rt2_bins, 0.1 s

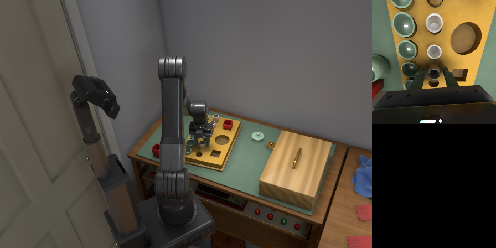R 366 310 79, 0 0 -100, 70 -71 0, 46. Base. Camera -276 -917 1445, 31 68 -66, 87 -49 -9

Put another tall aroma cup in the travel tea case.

0 128 128 129 128 128 128 147 128 128 128
